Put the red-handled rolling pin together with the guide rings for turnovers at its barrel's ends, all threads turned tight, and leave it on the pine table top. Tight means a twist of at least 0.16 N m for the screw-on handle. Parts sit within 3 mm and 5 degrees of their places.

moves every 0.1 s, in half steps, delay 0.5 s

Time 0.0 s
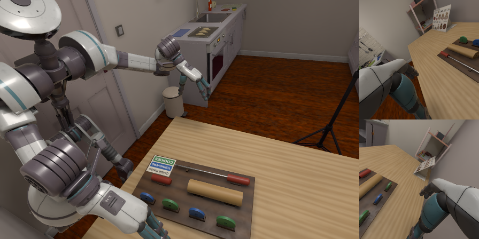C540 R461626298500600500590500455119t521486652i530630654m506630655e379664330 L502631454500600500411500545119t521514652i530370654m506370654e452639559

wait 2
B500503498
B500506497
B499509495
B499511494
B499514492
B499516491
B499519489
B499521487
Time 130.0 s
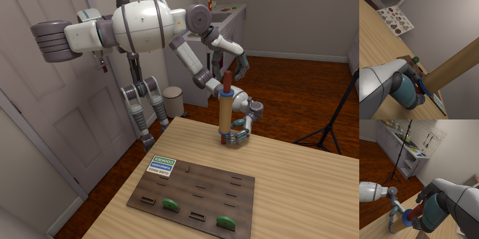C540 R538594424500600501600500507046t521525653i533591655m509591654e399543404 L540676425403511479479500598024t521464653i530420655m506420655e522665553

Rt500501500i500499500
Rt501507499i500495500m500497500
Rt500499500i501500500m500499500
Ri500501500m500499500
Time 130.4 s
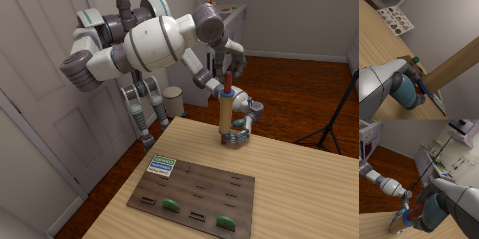C540 R538595423500600501581499559043t521527653i533589655m509591654e410567405 L540676425403510479479500598024t522464653i530420655m506420655e522665553

hold
Rt500502501i500495500m500497501
Rt500507500i500491500m500494500 Lt504463485m500514494
Rt500510500i500489500m500491500
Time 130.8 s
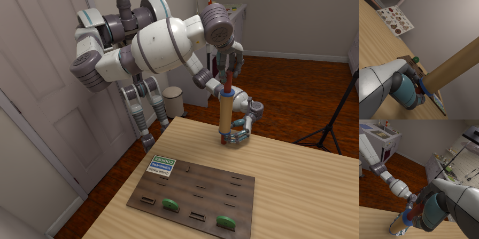C540 R538595424500600502570499571037t522531653i533587655m509589654e415569407 L540676425403510479479500598024t522464653i530420655m506420655e522665553

Rt500504500i500495500m500495500
Rt500498500i500499500m500495500
Rt500501500i500497500m500499500
Rt501513497i499493498m500495498
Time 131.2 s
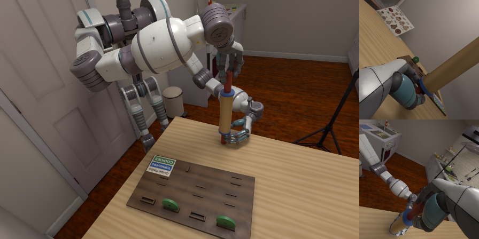C540 R538595424499600502570499571037t521529653i534586655m509587654e415569407 L541676425403510479479500598024t522464653i530420655m506420655e522665553

Rt502524493i498488496m499492496
Rm499492496
Ri498488497m499491497
R500500500498518501500i498488496m500491497
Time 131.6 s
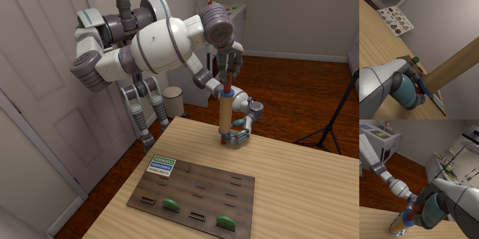C540 R538595424499600502570499571025t521533653i534579655m509579655e415569407 L540676425403510479479501598023t522464653i530420655m505420655e522665553

R500500500498554501500
R497500499498580501500t504522493i498487496
R497500499500584500500t504525492i498486496m500489496e439466480
R500500500500582500500t505528491i497485495m499488495
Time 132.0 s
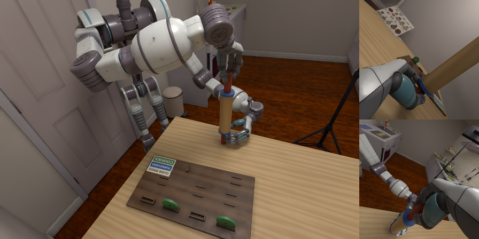C540 R538595424499600502570499571020t521537653i534577655m508578654e415569407 L540676425403510479479501598023t522464653i530420655m505420655e522665553

R501502502500580500500t505530490i497484495m499487495
R501502502500580500500e492496498
R502500499499560498500e507520501
R502500499497530499500
